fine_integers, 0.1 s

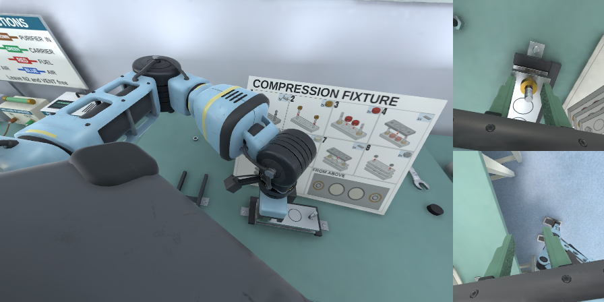R 340 -371 171, 1 -1 -100, -87 -49 -1, 41. L 372 80 49, 0 0 -100, 87 48 0, 37. Base. Head 39 50. Camera 180 48 471, 50 40 -76, 62 -78 0
33963,-37099,17122,27079,-15918,245,4123,37153,7954,4873,15915,27023,-14,3743,0,0,0,6737,8686

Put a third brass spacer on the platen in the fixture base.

33966,-37099,17127,27079,-15919,247,4123,37121,8247,6943,15879,26957,-125,3743,20,-8,4,6733,8687
